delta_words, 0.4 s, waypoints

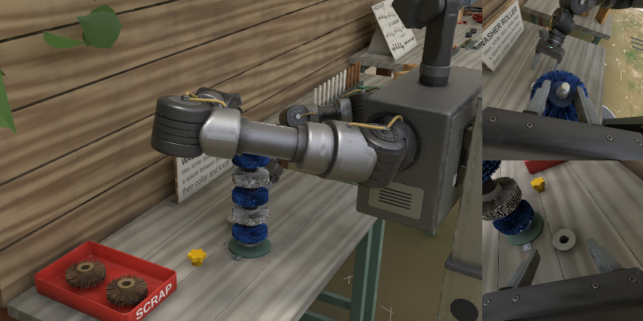R 23 837 1632, -49 64 -59, -77 0 63, 80. L 26 613 1460, 31 64 70, 91 0 -41, 41. Camera 914, 0 41 91, 100 0 0

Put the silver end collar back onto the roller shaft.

R left 33 down 55 near 41 tipaway 0 L down 1 tipaway 0 open 25
